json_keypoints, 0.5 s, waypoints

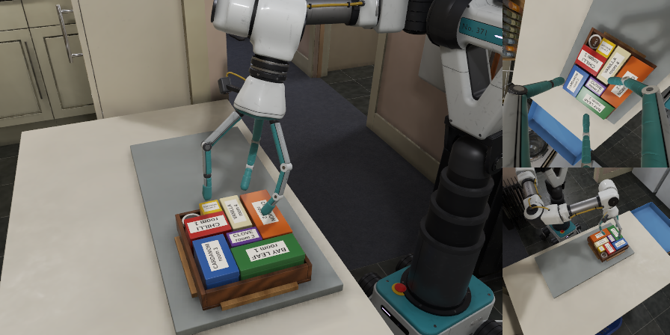R 635 1 166, 32 11 -94, -94 17 -30, 99, tips 0 -56 200, 49 28 200, -48 28 199. Base. Camera 920 570 645, -40 -73 -55, -87 48 -1
{"arm": {"points": [596.6, -11.6, 279.1, 690.9, -9.0, 184.0, 579.0, 11.2, 148.2], "thumb": [0.0, -56.5, 199.7], "index": [48.8, 27.9, 199.8], "middle": [-48.0, 27.6, 199.4]}, "base": [0.0, 0.0, 0.000]}

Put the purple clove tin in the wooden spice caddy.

{"arm": {"points": [563.3, -21.2, 299.0, 676.5, -13.1, 227.7, 575.0, 10.5, 169.3], "thumb": [0.0, -56.6, 199.8], "index": [49.2, 27.9, 199.4], "middle": [-48.3, 27.7, 199.4]}, "base": [0.0, -0.1, 0.000]}
